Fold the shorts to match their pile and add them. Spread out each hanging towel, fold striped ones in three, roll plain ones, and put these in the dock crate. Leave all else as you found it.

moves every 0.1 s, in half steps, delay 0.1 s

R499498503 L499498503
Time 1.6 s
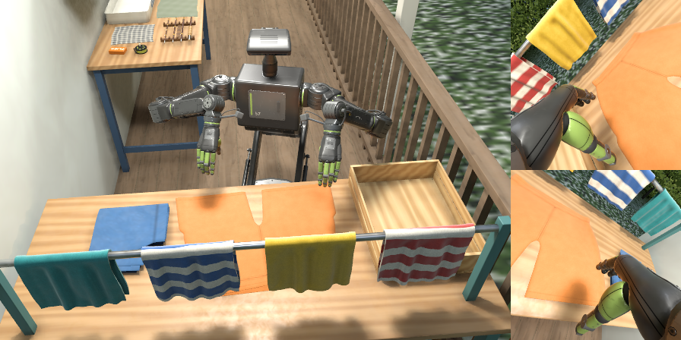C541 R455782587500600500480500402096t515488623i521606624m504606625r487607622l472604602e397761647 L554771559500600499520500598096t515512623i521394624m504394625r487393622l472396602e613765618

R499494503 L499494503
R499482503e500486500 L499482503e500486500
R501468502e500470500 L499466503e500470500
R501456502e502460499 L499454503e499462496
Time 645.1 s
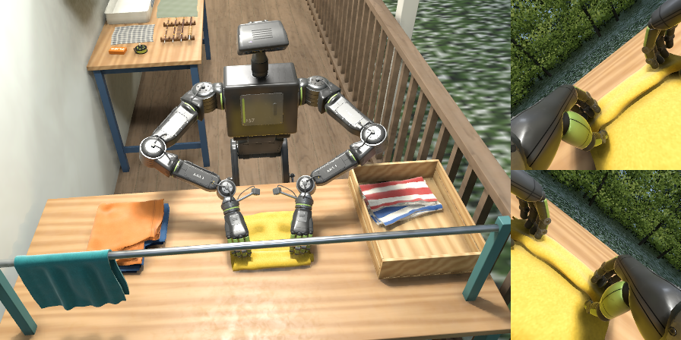C541 R485818510515596476523473406032t515523625i521570625m504570625r487571622l473573609e403750568 L526817511488596474512527596032t515477625i521429625m504429625r488429622l472427609e599747576

R507482481523498501500e527450479 L496480487523502501500
R508478472523498501500e528456481 L497478478523502501500e478452482
R503480470524498503500e530460482 L502480472523502501500e469452480
R503476461523498501500 L503474461523502501500
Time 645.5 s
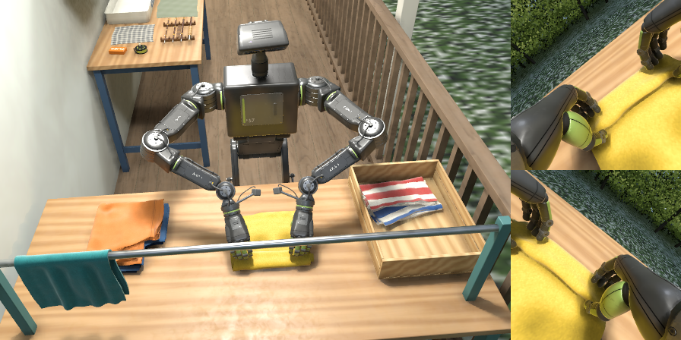C541 R486815505514599494524491403032t515523625i521570625m504570625r487571622l473573609e409740564 L526814508487599492513510599032t515476624i521430625m504429625r488429622l472427609e594737573

R503482457521498502500 L503482457523502501500
R504486451521498502500 L504488451521502502500
R504490451519498500500 L504490451518502503500
R503494470 L499494471511500501500
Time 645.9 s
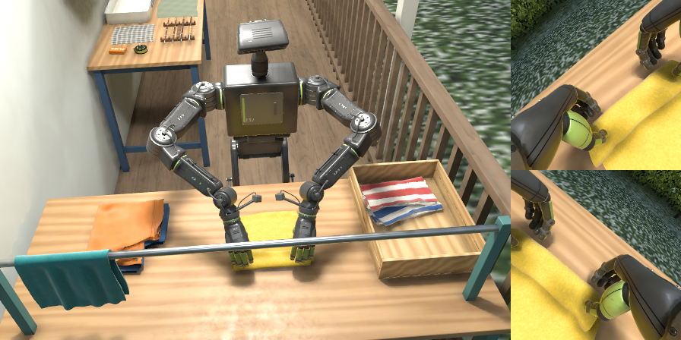C541 R486811494513598512526509404032t515523625i521570625m504570625r487571622l473573609e418737560 L526810496486598510515492599032t515476624i521430625m504429625r488429622l472427609e586734569

R502498493503500501500 L500498494504500501500
hold
hold
hold
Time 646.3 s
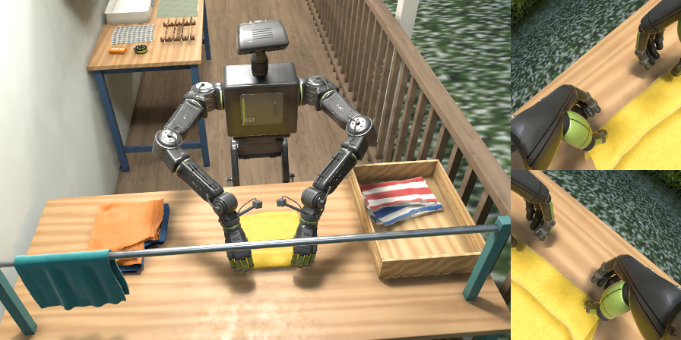C541 R487811493512598514526510404032t515523625i521570625m504570625r487571622l473573609e419737559 L526810496486598512515490598032t515476624i521430625m504429625r488429622l472427609e585735568

R499498503
hold
hold
L501498502
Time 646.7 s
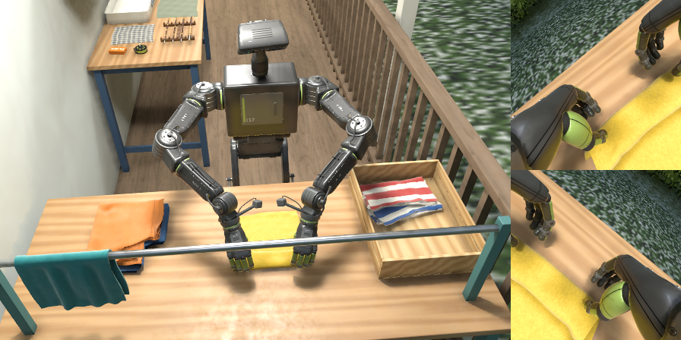C541 R486811493512598514526510404032t515523625i521570625m504570625r487571622l473573609e419737560 L526811495486598512515490598032t515476624i521430625m504429625r488429622l472427609e585735568

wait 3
Lt504498500i500496501
Lt527487498i501481501m500487503r500495501l500499500
Lt547466486i503452491m500459502r498476502l497490500
Lt547447469i505441479m500440492r497454496l492473494
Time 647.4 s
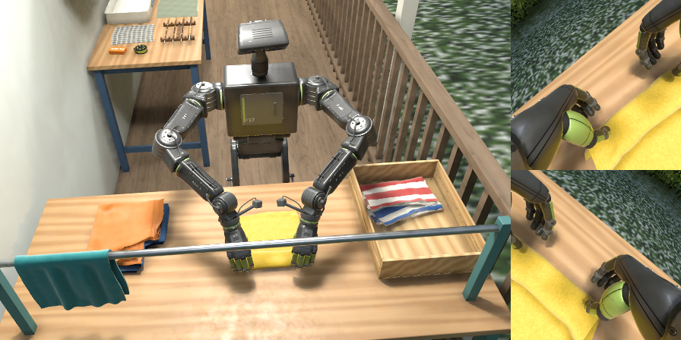C541 R486811493512598514526510404032t515523625i521570625m504570625r487571622l473573609e419737560 L526811495486598512515490598039t542465623i522408626m504414629r487421624l472424609e585735568

Lt522439457i504453475m500439479r496443483l490463486
Lt496449461i502476483r497452475l492466481
Lt486470477i501491492m501483488
Lt488487491i501493494m501491491r499488489
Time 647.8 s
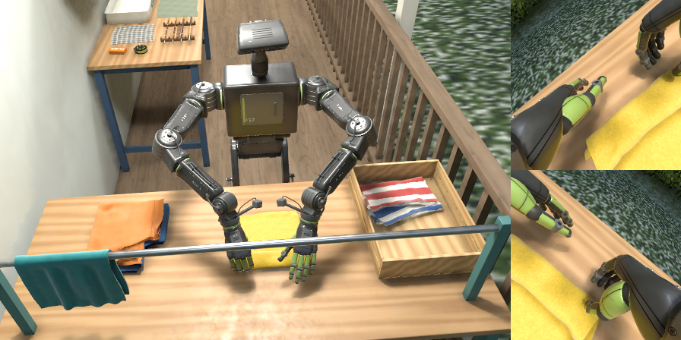C541 R486811493512598514526510404032t515523625i521570625m504570625r487571622l473573609e419737560 L526811495486598512515490598027t562400575i526361602m504354609r483360602l462384592e585735568

Lt493497499m500493493r499495495l499494494
Rt505502500i500504501m500501500 Lt497499500l499495495
Rt528514498i501523500m500513503r500505501l499501500 Li500499498r500499499
Rt547535486i503547492m499542502r499517502l497510500 Li500499498
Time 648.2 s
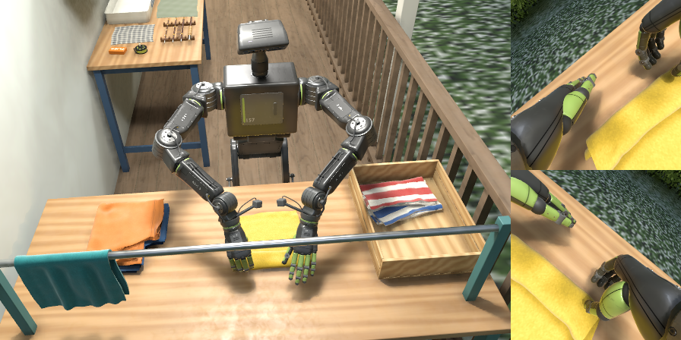C541 R486811493512598514526510404034t523526625i521577626m504573626r487572622l473573609e419737560 L526811495486598512515490598029t555396574i527357597m504347602r482355597l460378586e585735568

Rt547553469i505558479m500560492r497548495l492526494 Li500500499
Rt522561457i504546475m500561479r496562481l489541483
Rt496550461i503526480m501538480r496552475l491537479
Ri501511490l495523483
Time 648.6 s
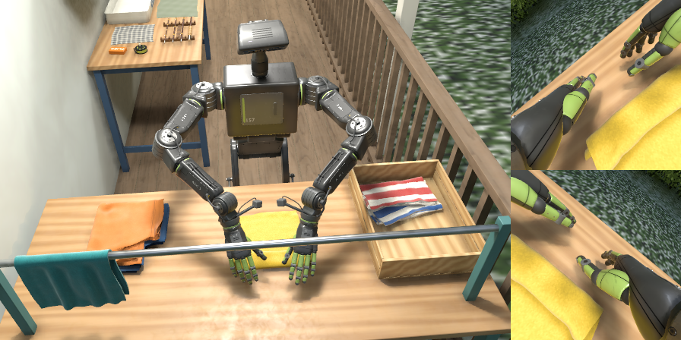C541 R486811493512598514526510404031t565596579i526639601m504645610r483638604l461617592e419737560 L526811495486598512515490598029t555396574i527357596m504347602r482355597l460377585e585735568

Rt491512491i501506494m500509491r499511489l499509491
Rt494505498m500507493l499504496
R501500502497500499500t496502500r500502498 L499500503496500499500
R499506504491500499500l500501499e500496500 L499506504491500499500e495494497
